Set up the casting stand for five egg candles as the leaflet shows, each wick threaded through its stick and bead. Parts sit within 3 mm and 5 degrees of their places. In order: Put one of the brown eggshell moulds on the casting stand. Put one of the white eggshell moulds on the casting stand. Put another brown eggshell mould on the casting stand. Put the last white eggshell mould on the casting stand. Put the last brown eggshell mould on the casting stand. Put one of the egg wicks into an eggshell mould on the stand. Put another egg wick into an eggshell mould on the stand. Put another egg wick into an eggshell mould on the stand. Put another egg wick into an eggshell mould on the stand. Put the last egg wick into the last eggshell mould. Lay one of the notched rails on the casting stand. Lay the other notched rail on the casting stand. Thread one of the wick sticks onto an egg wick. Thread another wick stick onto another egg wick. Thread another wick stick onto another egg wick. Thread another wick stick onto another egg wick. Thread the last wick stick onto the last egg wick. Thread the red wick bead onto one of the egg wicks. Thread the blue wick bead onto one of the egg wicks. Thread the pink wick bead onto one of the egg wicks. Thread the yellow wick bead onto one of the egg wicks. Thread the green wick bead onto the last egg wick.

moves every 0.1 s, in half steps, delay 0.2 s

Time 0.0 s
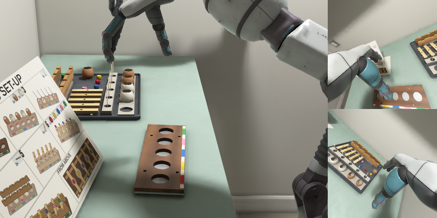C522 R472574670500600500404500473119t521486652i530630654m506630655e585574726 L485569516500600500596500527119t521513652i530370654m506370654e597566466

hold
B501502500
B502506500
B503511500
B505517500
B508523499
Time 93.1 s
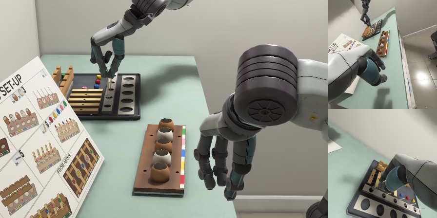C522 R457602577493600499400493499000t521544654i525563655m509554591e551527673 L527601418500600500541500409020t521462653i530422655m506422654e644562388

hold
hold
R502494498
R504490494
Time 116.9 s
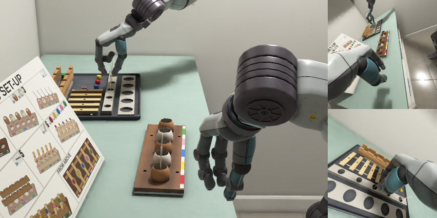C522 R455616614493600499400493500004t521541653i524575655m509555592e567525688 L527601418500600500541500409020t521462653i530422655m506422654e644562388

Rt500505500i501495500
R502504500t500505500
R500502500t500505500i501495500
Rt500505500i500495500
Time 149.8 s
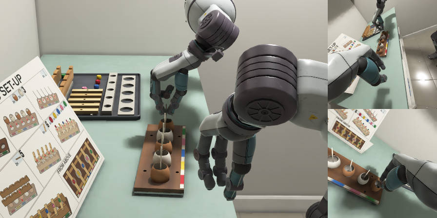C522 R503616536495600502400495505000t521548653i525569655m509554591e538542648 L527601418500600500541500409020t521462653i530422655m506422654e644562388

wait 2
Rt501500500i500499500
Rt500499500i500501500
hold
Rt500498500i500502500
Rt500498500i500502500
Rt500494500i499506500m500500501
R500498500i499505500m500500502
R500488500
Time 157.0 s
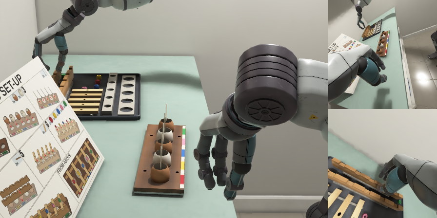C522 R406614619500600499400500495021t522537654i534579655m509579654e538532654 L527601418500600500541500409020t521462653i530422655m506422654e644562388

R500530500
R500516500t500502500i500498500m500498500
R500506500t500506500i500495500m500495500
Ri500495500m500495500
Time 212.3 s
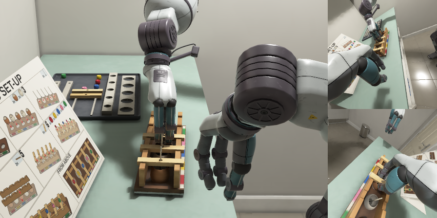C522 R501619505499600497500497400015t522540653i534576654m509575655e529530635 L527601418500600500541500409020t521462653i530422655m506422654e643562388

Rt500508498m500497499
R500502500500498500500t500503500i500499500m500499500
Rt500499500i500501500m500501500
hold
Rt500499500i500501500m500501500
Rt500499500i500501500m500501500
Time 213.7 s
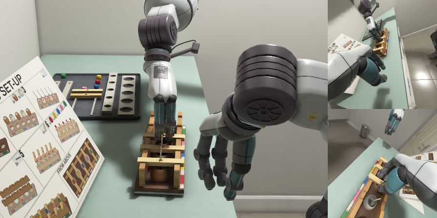C522 R501615505499600497500497400024t521536653i534580655m509580655e529527637 L527601418500600500541500409020t521462653i530422655m506422654e643562388

R469454533i500501500e505476524
R459466545e509486528
R448488558500498498500e513500530
R438498568e515506530
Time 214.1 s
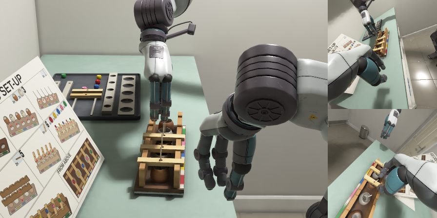C522 R496604510499600497500497400025t521535653i534581655m509581655e531523642 L527601418500600500541500409020t521462653i530422655m506422654e643562388

R432512574e515512528
R430518578502500500500
R428516578
R430516578502498500500
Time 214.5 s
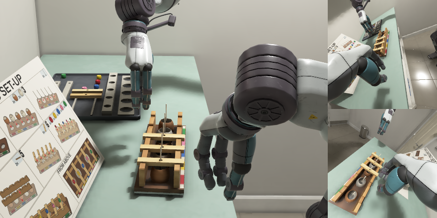C522 R481604527499600497501497400025t521535653i534581655m509581655e534525649 L527601418500600500541500409020t521462653i530422655m506422654e643562388

R432518578e508510508
R432520580e506506506
R435516584502500500500e506508508
R441520586e506512508
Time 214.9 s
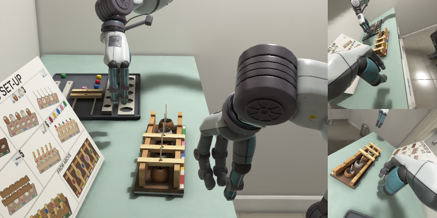C522 R467608542499600497502497400025t521535653i534581655m509581655e536528651 L527601418500600500541500409020t521462653i530422655m506422654e643562388

R445520588e506512508
R449516591502500502500e506508508
R455518595502498500500e506510506
R459522597e504510502
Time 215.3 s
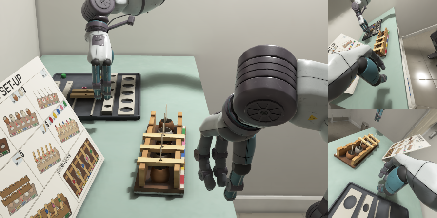C522 R455612562500600498502498400025t521535653i534581655m509581655e538531653 L527601418500600500541500409020t521462653i530422655m506422654e643562388

R459522595
R457518593504500500500
R461520589
R466518581
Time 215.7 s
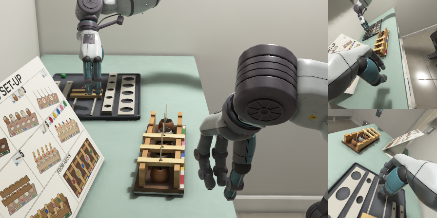C522 R444616585500600498503498400025t521535653i534581655m509581655e538534653 L527601418500600500541500409020t521462653i530422655m506422654e643562388

R472514567502498500500e491502482
R478512551
R485506532
R489502518
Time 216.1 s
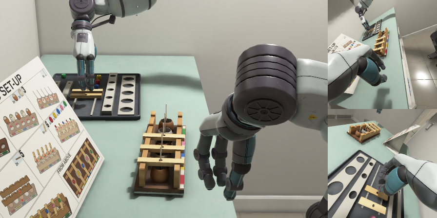C522 R438620600500600499504499400025t521535653i534581655m509581655e536535649 L527601418500600500541500409020t521462653i530422655m506422654e643562388

R496502510
hold
hold
hold
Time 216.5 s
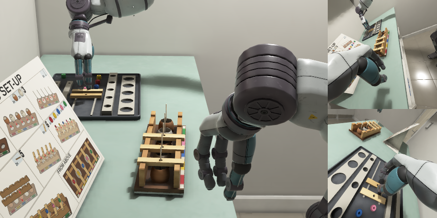C522 R437620603500600499504499400025t521535653i534581655m509581655e536536647 L527601418500600500541500409020t521462653i530422655m506422654e643562388

hold
R500508500
R500516500
R498526500
R498532500502498500500
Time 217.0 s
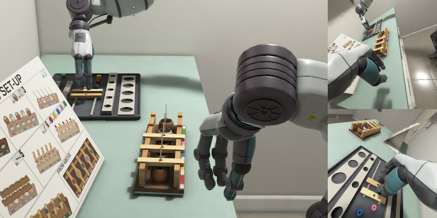C522 R437621603500600499504499400025t521535653i534581655m509581655e536537647 L527601418500600500541500409020t521462653i530422655m506422654e643562388

R500534500
R500528500
R500518500
R500510502t500501500i500498500m500497500
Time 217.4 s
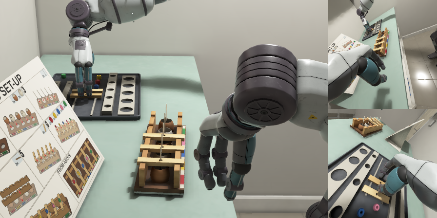C522 R436628603500600500505500400025t521535653i534581655m509581655e535540643 L527601418500600500541500409020t521462653i530422655m506422654e643562388

R500506502t500505500i500495500m500494500
R500504500i500495500
Rt500504500i500495500m500494500
Rt500499500m500499499
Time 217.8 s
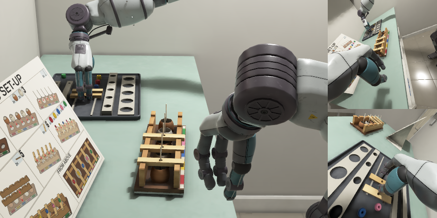C522 R436630603500600500505500400018t521538653i534577655m509576655e535541642 L527601418500600500541500409020t521462653i530422655m506422654e643562388

Rt500504499m500497498
Rt501510498i499497499m500496498
Rt501514496i499496498m500495498
hold
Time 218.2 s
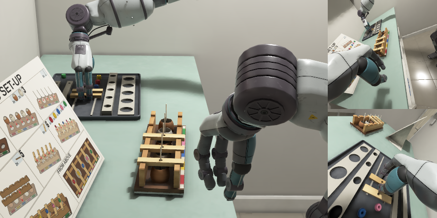C522 R436630603500600500505500400017t521538653i534575655m509575654e535541642 L527601418500600500541500409020t521462653i530422655m506422654e643562388

Ri499494498m499493498
hold
hold
R500494500
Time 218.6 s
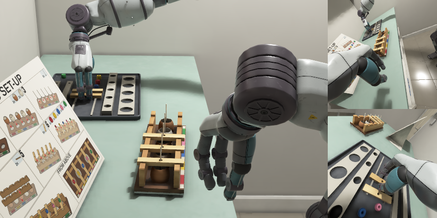C522 R436630603500600500505500400015t522540653i534576654m509575655e535541642 L527601418500600500541500409020t521462653i530422655m506422654e643562388

R502484498
R506474492
R514466484e511474536
R525460469498502500500e517470547
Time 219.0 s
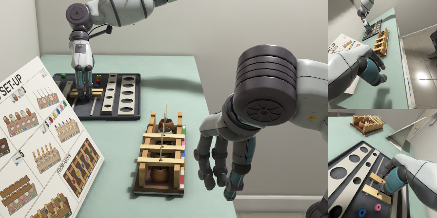C522 R436628603500600500505500400015t522539653i534576654m509574655e535540645 L527601418500600500541500409020t521462653i530422655m506422654e643562388

R533458457
R546460441
R558466430
R562470422498502500500e521478541
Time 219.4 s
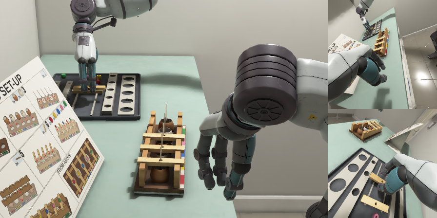C522 R443619595500600500504500400015t522539653i534576654m509574655e539534655 L527601418500600500541500409020t521462653i530422655m506422654e643562388

R565472418e515478532
R567476416e511482522
R569480416e508488516
R567474416496502500500e506486512
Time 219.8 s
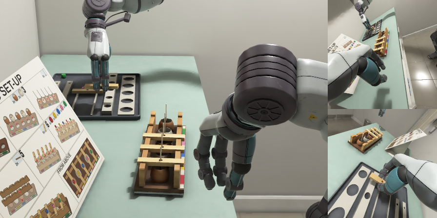C522 R456613578499600500503500400015t522539653i534576654m509574655e543529662 L527601418500600500541500409020t521462653i530422655m506422654e643562388

R567476416e502488506
R567476416498502500500e498486500
R567478416e494488494
R567476416498502500500e492488490
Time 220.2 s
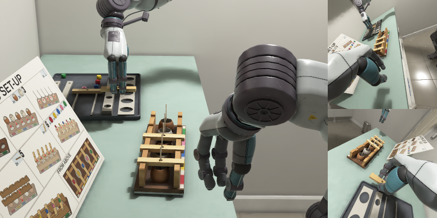C522 R471608560499600499502499400015t522539653i534576654m509574655e543526663 L527601418500600500541500409020t521462653i530422655m506422654e643562388

R567476416e488488486
R567476416496502498500e485488482
R566482420e483490477
R560486426e483492473
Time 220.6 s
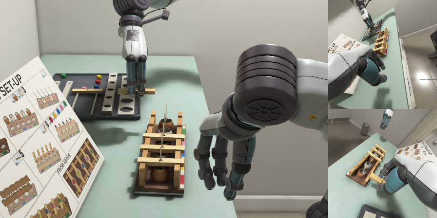C522 R486603541499600499500499400015t522539653i534576654m509574655e540523660 L527601418500600500541500409020t521462653i530422655m506422654e643562388

R552492434498500500500e483494471
R542502447
R533508459
R521514477
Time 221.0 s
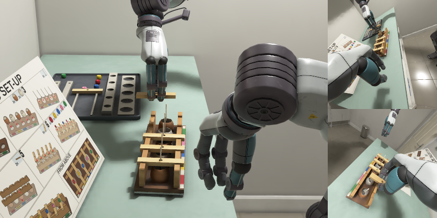C522 R499601524500600498500498400015t522539653i534576654m509574655e537522654 L527601418500600500541500409020t521462653i530422655m506422654e643562388

R510518488
R504516494
R500512498
R500508500
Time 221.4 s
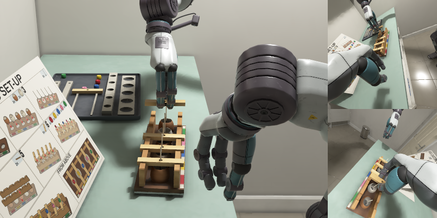C522 R502604521500600497500497400015t522539653i534576654m509574655e535524652 L527601418500600500541500409020t521462653i530422655m506422654e643562388

R500508500500502500500
hold
R500502502t499512497
hold
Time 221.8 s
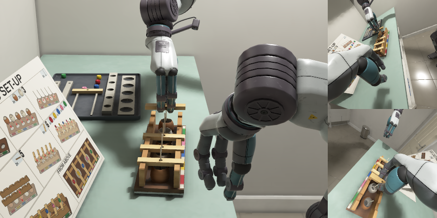C522 R502606521500600497499497400015t522539653i534576654m509574655e536524652 L527601418500600500541500409020t521462653i530422655m506422654e643562388

hold
hold
hold
hold
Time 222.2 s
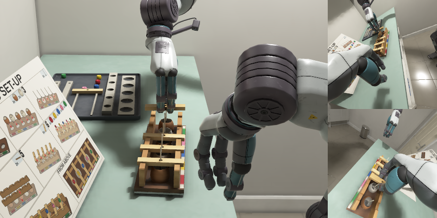C522 R502606521500600497499497400015t521539653i533575654m509574655e536524652 L527601418500600500541500409020t521462653i530422655m506422654e643562388

R502504498500500502500
R502508496500502506500
R500514496
R500518498498500504500
R500524500
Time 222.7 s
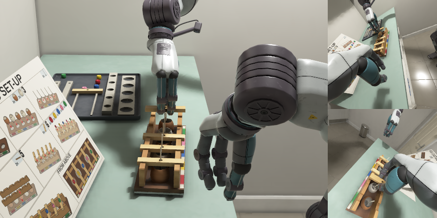C522 R503608520497600497498497400015t521539653i533575654m509574655e536525652 L527601418500600500541500409020t521462653i530422655m506422654e643562388

R500528500e498506494
R500532500
R500534500
R502532500
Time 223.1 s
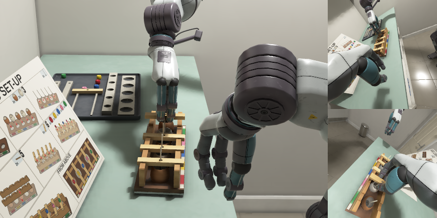C522 R502613520496600496498496400015t521539653i533575654m509574655e536527651 L527601418500600500541500409020t521462653i530422655m506422654e643562388

R500524500t501512497m500493497
R500516500
R500510500
hold
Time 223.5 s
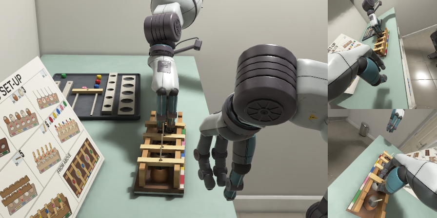C522 R503619520496600496498496400015t521539653i533575654m509574655e536530650 L527601418500600500541500409020t521462653i530422655m506422654e643562388

hold
Rt501509498i500496499m500495498
Rt500503499i500499499m500498499
Rt500499500i500501500m500501500
hold
Rt500499500i500501500m500501500
Ri500501500m500501500
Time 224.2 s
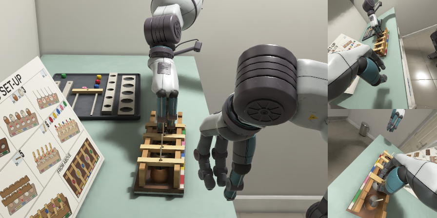C522 R503620520496600496498496400019t521537653i534577654m509576655e536530650 L527601418500600500541500409020t521462653i530422655m506422654e643562388

Rt500497500i500503500m500503500
Rt500496500i500503500m500503500
R500492500t500498500m500503500
R500482500t500501500m500503500
R500468500i500501500
R500456502
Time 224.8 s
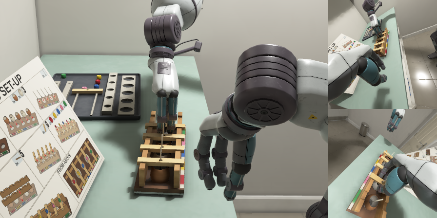C522 R502618520496600496498496400025t521534653i534580654m509579655e536529650 L527601418500600500541500409020t521462653i530422655m506422654e643562388

R492446508e500470512
R483446518e502468514
R471454531502500498500
R461466541
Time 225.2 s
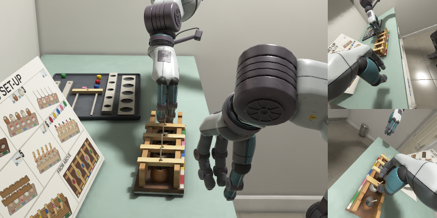C522 R501608521496600496498496400025t521535653i534580654m509581655e536524653 L527601418500600500541500409020t521462653i530422655m506422654e643562388

R448484554
R440500566
R432510572502498498500e513506520
R430516574e510506514
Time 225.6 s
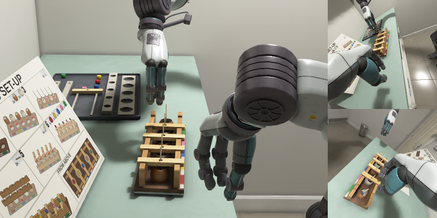C522 R492603531497600497498497400025t521535653i534580654m509581655e539523659 L527601418500600500541500409020t521462653i530422655m506422654e643562388

R430518572e510510510
R430518574e508512508
R430518576502498500500e506512504
R432520578e502514500
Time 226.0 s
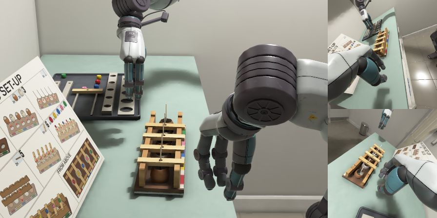C522 R477606547498600498499498400025t521535653i534580654m509581655e542525661 L527601418500600500541500409020t521462653i530422655m506422654e643562388

R436518578502498500500e502510500
R439518582e502510500
R445518584e502510500
R449518587502498500500e502510498
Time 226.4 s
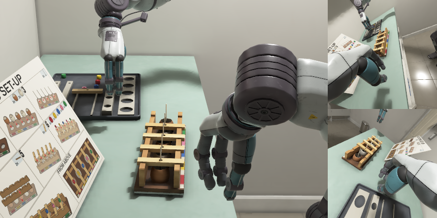C522 R462610565498600498501498400025t521535653i534580654m509581655e542528661 L527601418500600500541500409020t521462653i530422655m506422654e643562388

R453520591502498498500e500510496
R457522593e498512494
R457520593504498500500e496510492
R457518591e492510486
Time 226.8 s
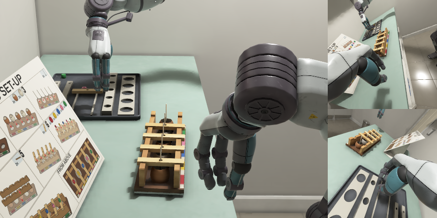C522 R451614584499600498502498400025t521535653i534580654m509581655e542531661 L527601418500600500541500409020t521462653i530422655m506422654e644562388

R461520585502498498500e489512478
R464516577e485510474
R470512563
R477510547
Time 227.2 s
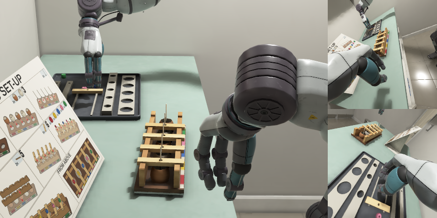C522 R443618604500600499504499400025t521535653i534580654m509581655e540534656 L527601418500600500541500409020t521462653i530422655m506422654e643562388

R485506532504500500500
R491506518
R496502508
hold
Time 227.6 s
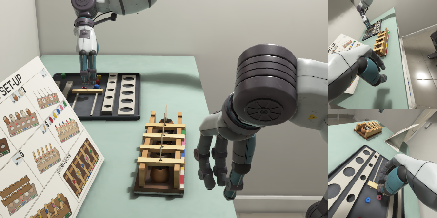C522 R438620614500600500504500400025t521535653i534580654m509581655e538535652 L527601418500600500541500409020t521462653i530422655m506422654e643562388

R500500500
hold
hold
hold
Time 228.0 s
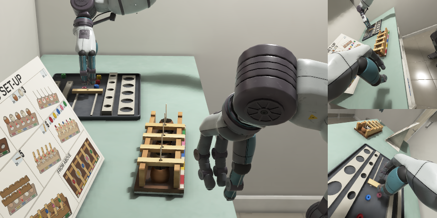C522 R438620614500600500504500400025t521535653i534580654m509581655e538535652 L527601418500600500541500409020t521462653i530422655m506422654e643562388

R498508502500498500500
R498516502
R500528502
R500532500
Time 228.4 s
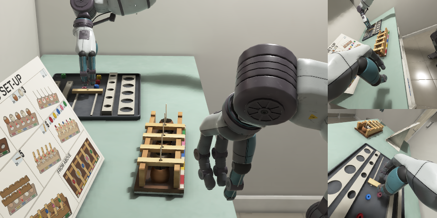C522 R438622614500600500505500400025t521535653i534580654m509581655e538536651 L527601418500600500541500409020t521462653i530422655m506422654e643562388

R500532500498498500500
R498526500
R500520500
R500512498t500502500i500499500m500497499
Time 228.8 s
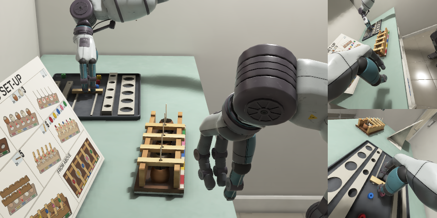C522 R438628615500600499506499400025t521535653i534580654m509581655e537540647 L527601418500600500541500409020t521462653i530422655m506422654e643562388

Rt500505500i500496500m500494499
R500502502t500505500
R500502502t500505500i500496500m500495500
Rt500501500i499500500m499500500
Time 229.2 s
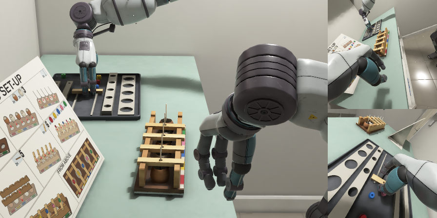C522 R438630615500600499506499400018t521539653i534578654m509577654e536541646 L527601418500600500541500409020t521462653i530422655m506422654e643562388

Rt501505498i499499499m499498499
Rt501510497i499497499m499497498
Rt501512497i500495499m500495498
hold
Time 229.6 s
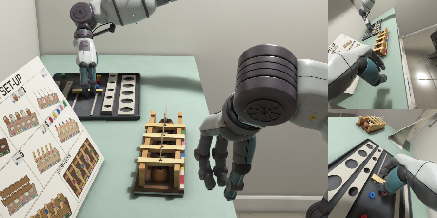C522 R438630615500600499506499400016t521540653i533577654m509576654e536541646 L527601418500600500541500409020t521462653i530422655m506422654e643562388

Ri500494498m500495498
hold
hold
R500492500
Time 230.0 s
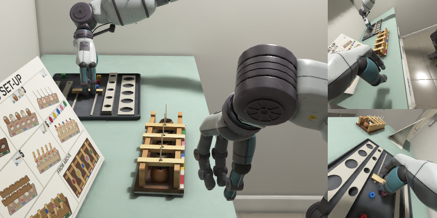C522 R438630615500600499506499400015t521540653i534577654m509576654e536541646 L527601418500600500541500409020t521462653i530422655m506422654e643562388

R502484498
R506474492e507478524
R515466482500502500500
R525460473
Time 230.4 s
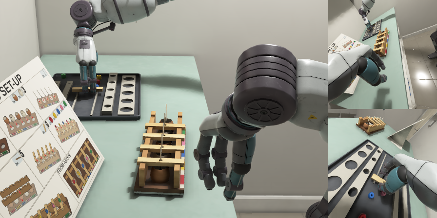C522 R438627614500600500506500400015t521540653i534576654m509576654e537539649 L527601418500600500541500409020t521462653i530422655m506422654e643562388

R537460461
R548460445500502500500
R556464434e528474553
R564470426498502498500e527476545
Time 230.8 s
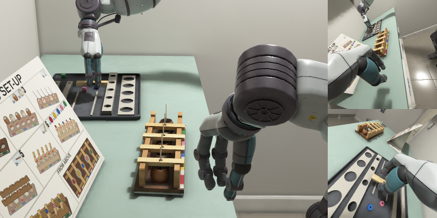C522 R446618605499600501504501400015t521540653i534576654m509576654e543533661 L527601418500600500541500409020t521462653i530422655m506422654e643562388

R568474422498504498500e525480537
R570476420e521482531
R568476420498502500500e517484525
R570480420498502498500e511488518
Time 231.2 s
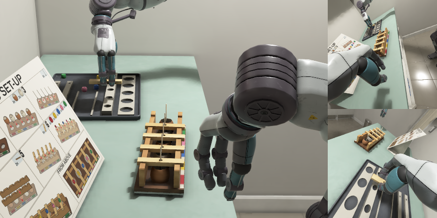C522 R460612589500600501502501400015t521540653i534576654m509576654e548528669 L527600418500600500541500409020t521462653i530422655m506422654e643562388

R568476420496504500500e510486514
R568476420e506486508
R568476420498502498500e500488502
R568478420498504498500e494490498
